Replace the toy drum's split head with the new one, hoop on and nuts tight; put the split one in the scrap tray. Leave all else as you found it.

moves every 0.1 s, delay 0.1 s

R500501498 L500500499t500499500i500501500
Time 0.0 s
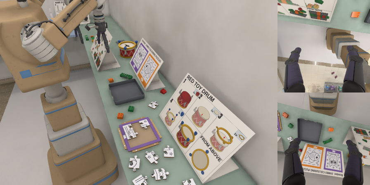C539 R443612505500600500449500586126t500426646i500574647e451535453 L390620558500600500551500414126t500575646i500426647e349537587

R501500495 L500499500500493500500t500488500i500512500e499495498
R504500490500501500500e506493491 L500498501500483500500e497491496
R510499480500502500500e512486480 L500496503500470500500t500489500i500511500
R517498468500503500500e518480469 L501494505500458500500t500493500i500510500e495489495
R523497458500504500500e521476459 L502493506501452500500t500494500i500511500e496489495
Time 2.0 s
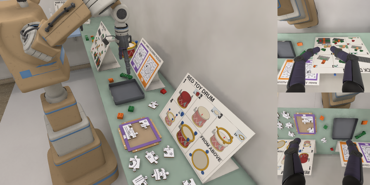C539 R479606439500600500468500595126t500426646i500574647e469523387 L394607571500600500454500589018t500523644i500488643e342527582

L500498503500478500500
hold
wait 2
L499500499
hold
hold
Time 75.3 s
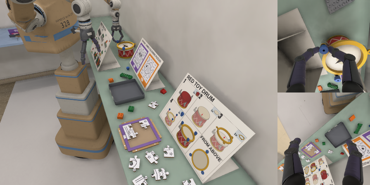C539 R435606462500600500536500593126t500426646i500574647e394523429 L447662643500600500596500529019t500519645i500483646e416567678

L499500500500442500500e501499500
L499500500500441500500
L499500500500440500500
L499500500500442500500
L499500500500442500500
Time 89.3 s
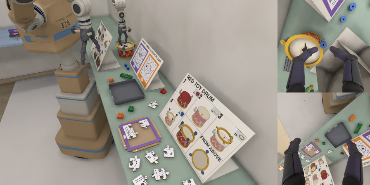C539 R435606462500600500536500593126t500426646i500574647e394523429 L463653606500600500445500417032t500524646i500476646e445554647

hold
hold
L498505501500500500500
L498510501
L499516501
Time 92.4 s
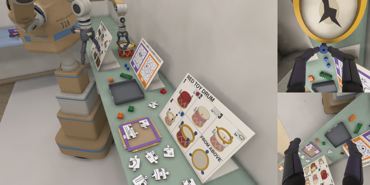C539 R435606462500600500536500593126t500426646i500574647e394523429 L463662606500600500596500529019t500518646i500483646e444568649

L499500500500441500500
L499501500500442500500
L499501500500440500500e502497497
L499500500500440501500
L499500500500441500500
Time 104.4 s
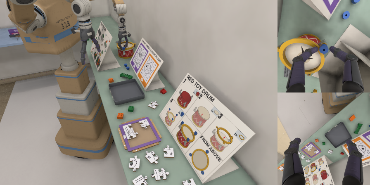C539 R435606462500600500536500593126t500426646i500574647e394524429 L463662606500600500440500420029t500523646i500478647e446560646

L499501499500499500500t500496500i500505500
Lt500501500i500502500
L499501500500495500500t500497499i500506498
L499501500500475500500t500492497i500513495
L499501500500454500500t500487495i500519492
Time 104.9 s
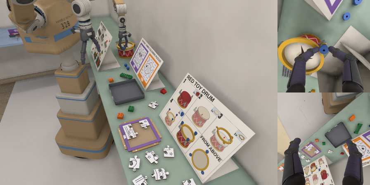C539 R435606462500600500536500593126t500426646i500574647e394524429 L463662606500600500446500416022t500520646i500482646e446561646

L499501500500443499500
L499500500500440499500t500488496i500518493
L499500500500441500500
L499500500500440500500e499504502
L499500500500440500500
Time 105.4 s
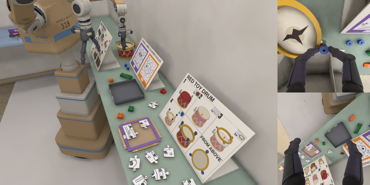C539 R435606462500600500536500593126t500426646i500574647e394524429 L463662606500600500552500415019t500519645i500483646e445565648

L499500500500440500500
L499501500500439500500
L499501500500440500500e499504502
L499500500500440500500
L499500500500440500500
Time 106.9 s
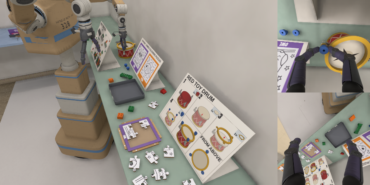C539 R435606462500600500536500593126t500426646i500574647e394524429 L463662606500600500448500586019t500519645i500483646e444570649

L499501501499440500500
L499500501500444500500
L499500500500465500500
hold
L499501500500497500500
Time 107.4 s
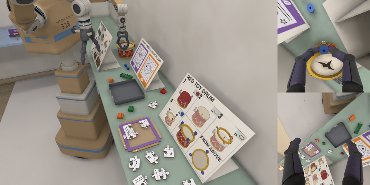C539 R435606462500600500536500593126t500426646i500574647e394524429 L463662606500600500401500517019t500519645i500483646e444571650

hold
hold
L499500500500501500500t500491497i500514495
Lt500497499i500505499
L499500500500501499500t500501500i500499500
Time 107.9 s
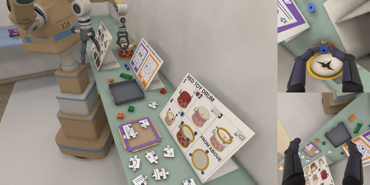C539 R435606462500600500536500593126t500426646i500574647e394524429 L463662606500600500401500517020t500519645i500483646e444571650

L499500500500505499500t500503500i500497500
L499499500500525500500t500504500i500496500e500493500
L499499500500546500500
L499499500500557500500i500497500
L499500500500559500500t500501500e502491497
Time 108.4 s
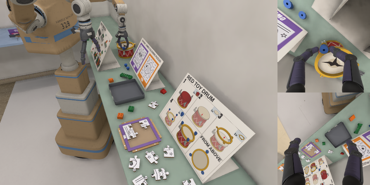C539 R435606462500600500536500593126t500426646i500574647e394524429 L463661606500600500418500558028t500523646i500478646e444569650

L499501500500560500500t500501500i500498500
L499501500500560500500
L499501500500560500500t500501500
L499500500500560500500i500499500
L499500500500560500500e502490496
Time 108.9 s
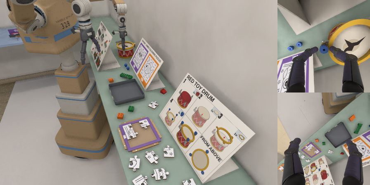C539 R435606462500600500536500593126t500426646i500574647e394524429 L463661606500600500524500597032t500525646i500476646e445565648

L499501501500559500500
L499501500500559499500
L499501500500559499500
L499501500500560500500
L499501500500560500500
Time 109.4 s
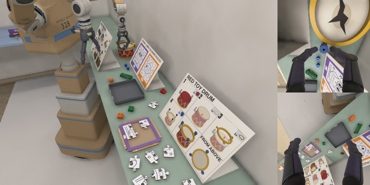C539 R435606462500600500536500593126t500426646i500574647e394524429 L463661606500600500597500525033t500525646i500476647e445562647

L499501500500559500500
L499500500500559500500
L499500500500560499500e500499499
L499501501500560499500e499504502
L499501501500560500500
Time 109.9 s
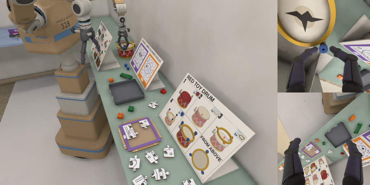C539 R435606462500600500536500593126t500426646i500574647e394524429 L463661606500600500567500426033t500525646i500476647e445561647

L499501500500559500500
L499501499500559500500e500501501
L499502500500560500500
L499502501500560500500
L500501500500555500500e500501501
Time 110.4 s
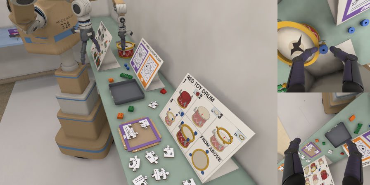C539 R435606462500600500536500593126t500426646i500574647e393524429 L463662606500600500466500406033t500525646i500476647e446561646

L499502500500535500500
L499501500500513500500
hold
L499501500
hold
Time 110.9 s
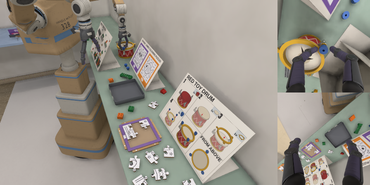C539 R435606462500600500536500593126t500426646i500574647e393524429 L463662606500600500439500421033t500525646i500476647e446562646

hold
hold
L499501501
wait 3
Lt500496500i500505500
L499500500
Lt500496500i500505500
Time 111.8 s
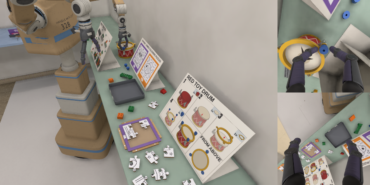C539 R435606462500600500536500593126t500426646i500574647e393524429 L463662606500600500439500421027t500522646i500479647e446562647

L499500500500499500500t500496500i500505500
Lt500496500i500505500
L499501500500495500500t500499500i500503499
L499501500500476500500t500494498i500510496
L499501500500454499500t500490496i500517493
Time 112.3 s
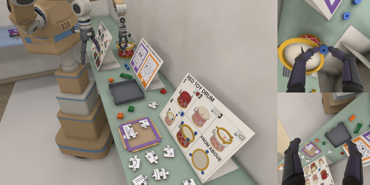C539 R435606462500600500536500593126t500426646i500574647e393524429 L463662606500600500444500417023t500520646i500481647e446562647

L499500500500442499500t500488495i500519492
L499500500500440500500t500487495
L499500500500441500500i500518493
L499500500500440500500e500504502
L499500500500439500500
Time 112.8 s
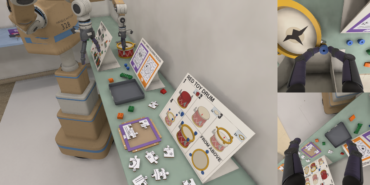C539 R435606462500600500536500593126t500426646i500574647e393524429 L463662606500600500543500409019t500518645i500483646e445566648

L499500500500440500500
L499500500500440500500
L499500500500440500500e500503500
L499501499500441500500
L499500499500440500500
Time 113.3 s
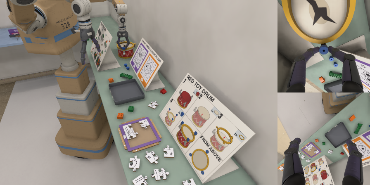C539 R435606462500600500536500593126t500426646i500574647e394524429 L464662606500600500600500506019t500519645i500483646e444569650

L498501500500441500500e501502499
L499500501500441500500e502496498
L499500501500440500500
L499500500500440500500
L499501500500439500500e500498500
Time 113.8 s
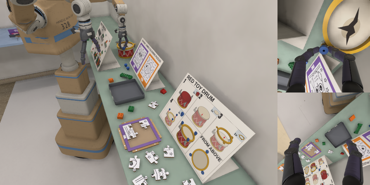C539 R435606462500600500536500593126t500426646i500574647e393524429 L463662606500600500542500591019t500518645i500483646e444570650

L499500500500440500500
L499500500500440500500
L499500500500440500500e500499500
L499500501500439500500e501494499
L499500500500441500500
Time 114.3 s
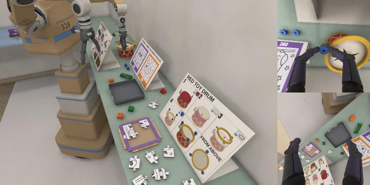C539 R435606462500600500536500593126t500426646i500574647e393525429 L463662606500600500448500585019t500518645i500482646e444570650

L499500500500441500500
L499500500500445500500
L499500500500464500500
L499501500500486500500
hold
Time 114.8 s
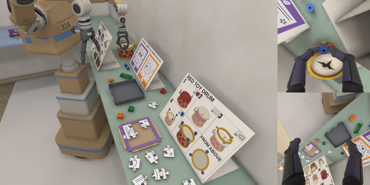C539 R435606462500600500536500593126t500426646i500574647e393525429 L463662606500600500402500518019t500518645i500483646e444572650

hold
Lt500491497i500514495
Lt500497499i500505499
Lt500501500i500499500
L499499500500505500500t500503500i500497500e500495500
L499499500500525500500t500504500i500496500e500493500
L499499500500547500500
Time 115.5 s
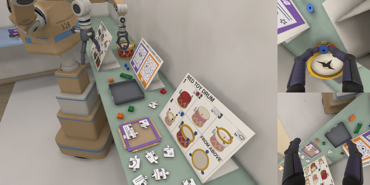C539 R435606462500600500536500593126t500426646i500574647e393525429 L463661606500600500405500531025t500522646i500480646e444570650

L499500500500559500500i500497500
L499500500500561500500t500501500i500497500e502491497
L499500500500561500500t500501500
L499500500500560500500t500501500
L499501500500562500500t500501500
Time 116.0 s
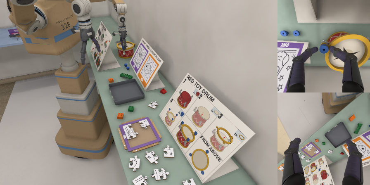C539 R435606462500600500536500593126t500426646i500574647e393525429 L463661606500600500471500596031t500524646i500476646e444568649

L499501500500561500500
L499501500500560500500e502490497
L499501500500560500500
L499500500500560500500
L499500501500560500500
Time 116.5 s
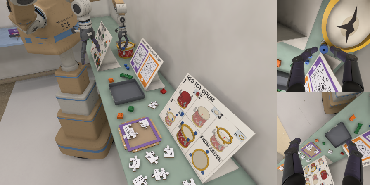C539 R435606462500600500536500593126t500426646i500574647e393524429 L463661606500600500572500570032t500525646i500476647e445564648

L499500501500562500500
L499501500500560500500e502491495
L499501500500560500500
L500500500500561499500e500498499
L499501500500559499500
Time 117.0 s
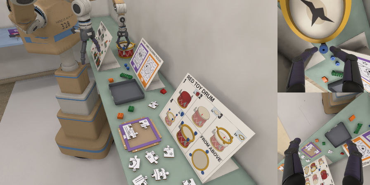C539 R435606462500600500536500593126t500426646i500574647e394524429 L463661606500600500594500467032t500525646i500476647e446561646

L499501500500560500500
L499500500500560500500e500499500
L499501500500561500500
L499501500500561500500
L499502500500561500500e500503500
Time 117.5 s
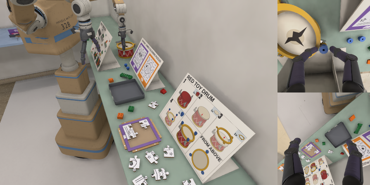C539 R435606462500600500536500593126t500426646i500574647e393524429 L463661606500600500504500400032t500525646i500476647e446560646

L499502500500561500500
L499502501500556500500
L499501500500536500500
L499501500500514500500
hold
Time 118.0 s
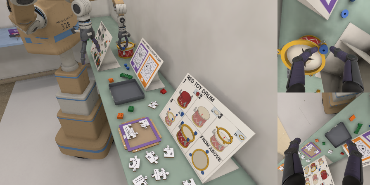C539 R435606462500600500536500593126t500426646i500574647e393525429 L463662606500600500433500426032t500525646i500476647e446561646

hold
L499500500t500496500i500505500
hold
L499500500500499500500t500496500
Lt500496500i500505500
Lt500496500i500505500
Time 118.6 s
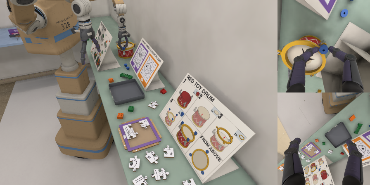C539 R435606462500600500536500593126t500426646i500574647e393525429 L463661606500600500434500425025t500521646i500479647e446561646

L499501500500495500500t500498500i500504499
L499501500500475500500t500494498i500511496
L499501500500453500500t500489496i500518493
L499501500500441500500t500488495i500519492
L499500500500440499500t500487495i500520492
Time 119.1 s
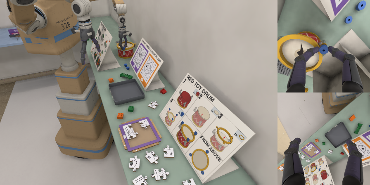C539 R435606462500600500536500593126t500426646i500574647e393525429 L463661606500600500463500407020t500519646i500482646e445562647

L499500500500440499500e499504504
L499500500500439500500
L499500500500439500500
L499500500500440500500
L499500500500441500500
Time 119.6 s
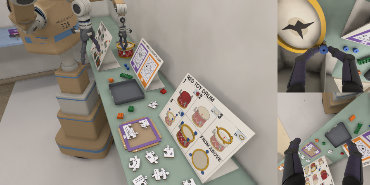C539 R435606462500600500536500593126t500426646i500574647e393524429 L463661606500600500566500425019t500518646i500483646e445566648

L499501500500439500500e501503500
L499500500500439500500
L499500500500440500500
L499500500500440500500
L499500500500439500500e500502500
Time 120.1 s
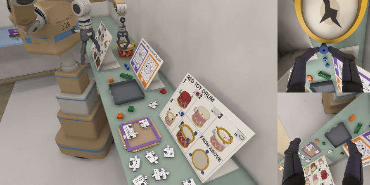C539 R435606462500600500536500593126t500426646i500574647e393525429 L463661606500600500594500533019t500518646i500483646e444569650

L499500500500438500500e502496498
L499501500500439500500
L499501500500438500500
L499500501500438500500e500499500
L499500501500439500500e502495497
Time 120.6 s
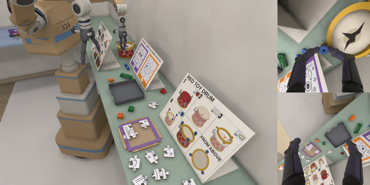C539 R435606462500600500536500593126t500426646i500574647e393525429 L463661606500600500524500597019t500518646i500483646e444570650

L499500500500439500500
L499501499500440500500e500502500
L499500500500439500500e500497500
L499500500500439500500
L499500500500444500500
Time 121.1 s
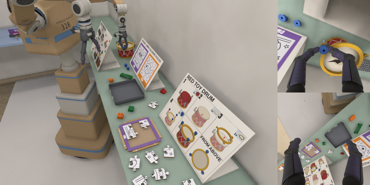C539 R435607462500600500536500593126t500426646i500574647e393525429 L463661606500600500424500565019t500518646i500483646e444569649

L499499500500464500500
L499497500
L499498500
L499499500500500499500
hold
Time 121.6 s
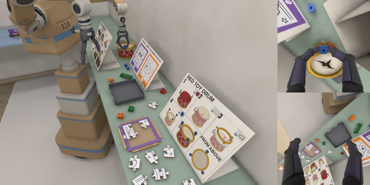C539 R435606462500600500536500593126t500426646i500574647e393524429 L463660606500600500401500517019t500519646i500483646e444570650

hold
L499495501e501491499
L499489500e501484499
L499485494500502500500e503482495
L498487488500504501500e505487490
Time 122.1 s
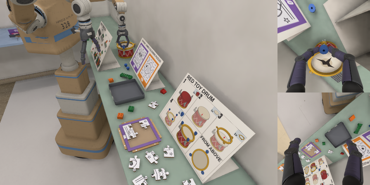C539 R435606462500600500536500593126t500426646i500574647e394524429 L463658606500600500401500517019t500519646i500483646e444567650

L499492475500507501500
L499500464500510500500
L499518464500510500500
L499534472500508500500
L499549485499505500500
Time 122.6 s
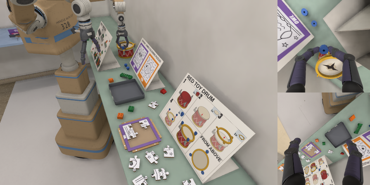C539 R435606462500600500536500593126t500426646i500574647e393524429 L463659592499600500405499531019t500519646i500483646e450568635

L499557494
L499553500
L499541501
L499529501
L499518501500500499500
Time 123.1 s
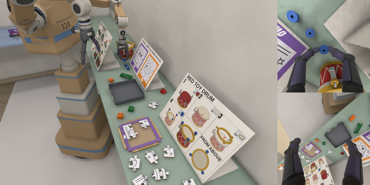C539 R435606462500600500536500593126t500426646i500574647e393524429 L463683589499600500406499534019t500519646i500483646e450584630

L499508501
Lt500487495i500518493
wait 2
Lt500493498i500509497
Lt500501500i500501500
L499502501500499500500t500502500i500498500
L499501501t500504500i500496500
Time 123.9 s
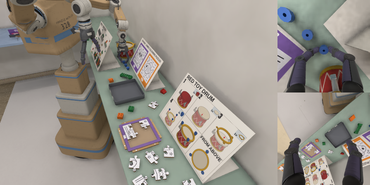C539 R435606462500600500536500593126t500426646i500574647e393524429 L463685589500600500406500534021t500519646i500482646e449585630

L499496501t500510500i500489500
L499488501t500523500i500476500
L499477500t500531500i500468500
L500467502500501500500t500536500i500463500
L500458510500505500500t500530501i500465500e501469515
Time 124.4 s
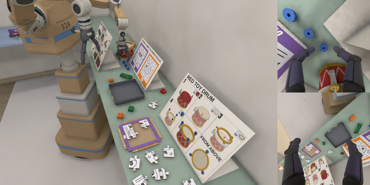C539 R435606462500600500536500593126t500426646i500574647e393524429 L463679589500600500406500533075t500547646i500456647e450579632

L500454521500511500500i500476499
L501460535500519500500
L502469547500526500500t500505499
L502481555501531501500
L502489557501532501500
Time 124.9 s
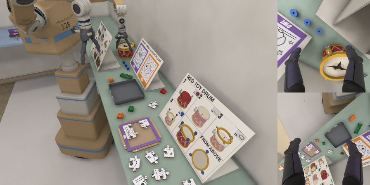C539 R435606462500600500536500593126t500426646i500574647e393525429 L464660602501600499417501556126t500572647i500426647e446567646

L502495553501530501500e477491534
L502498545500525500500e479493527
L501499532500518500500
L500499521501512500500
L499500509
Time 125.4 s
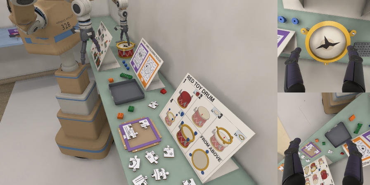C539 R435606462500600500536500593126t500426646i500574647e393525429 L465656628500600499455501589126t500575646i500426647e434563664

hold
hold
hold
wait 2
L500500499
hold
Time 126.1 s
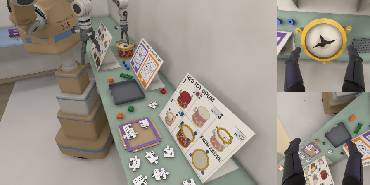C539 R435606462500600500536500593126t500426646i500574647e393525429 L465656629500600500457500590126t500575646i500426647e433563664

hold
hold
R499501500500489500500
R499501500500479500500
R499501500500474500500
R498501500500475500500
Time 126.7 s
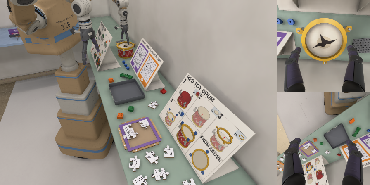C539 R435606462500600500522500597126t500426646i500574647e393525429 L466656629500600500457500590126t500575646i500426647e434563664

R498501500500484500500
hold
hold
R499500499500500500500
Lt500504498i500495498
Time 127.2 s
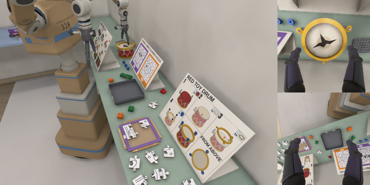C539 R435606462500600500499500600126t500426646i500574647e393524429 L466656629500600500457500590126t500575646i500426647e434563664

Lt500513492i500486493
L499501500t500522485i500477487
Lt500522482i500476484
hold
hold
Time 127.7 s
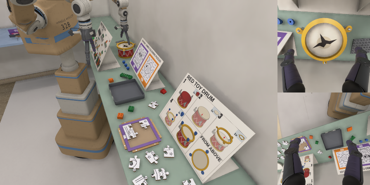C539 R435606462500600500499500600126t500426646i500574647e393524429 L466656629500600500457500590126t500595633i500406636e434563664

L499500500500501500500t500502498
hold
L499502500t500497503i500504503
L499507500t500497503i500504503
L498513500t500497503
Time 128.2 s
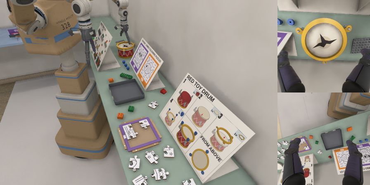C539 R435606462500600500499500600126t500426646i500574647e393524429 L466656629500600500457500590126t500600628i500400630e434563664

L498521501t500497502i500504503
L498527501t500499500i500501500
L498524500
L498517500
L498509500
